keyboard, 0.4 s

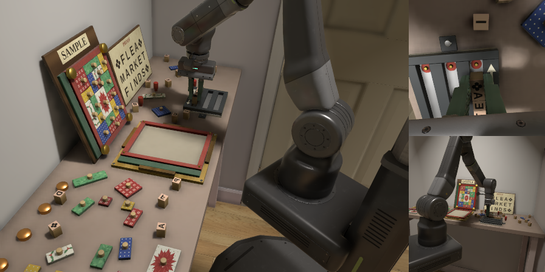R 9 529 959, 0 100 0, -98 0 19, 16. Camera 575, 4 58 81, 100 -7 0

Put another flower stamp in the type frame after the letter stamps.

> f8 w3 x16
